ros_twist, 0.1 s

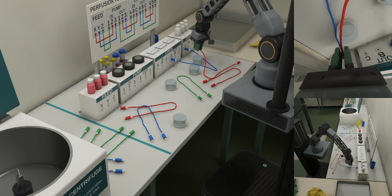R 554 -123 84, 19 -3 -98, 17 99 0, 10. Base. Camera -543 1386 903, 60 -60 -53, -72 -70 -2

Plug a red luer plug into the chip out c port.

twist: {linear: {x: 0.078, y: 0.160, z: -0.045}, angular: {x: -0.01, y: 0.01, z: 0.69}}
gripper: {position: 0.000}
cmd_vel: {linear: {x: 0.000, y: 0.000}, angular: {z: 0.00}}
